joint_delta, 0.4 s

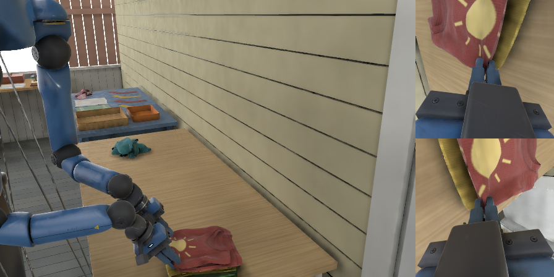R joints -13 -13 106 4 -56 -90, 469 -114 75, 56 19 -81, 80 14 59, 8. L joints -42 -8 101 -28 -69 -32, 437 27 75, 59 6 -81, -79 -19 -59, 9. Torso joints 777. Base. Camera 579 -1005 753, 0 95 -33, 100 -1 -3

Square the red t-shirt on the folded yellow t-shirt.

R500500504500496500520 L500500504501497498519 B500500500
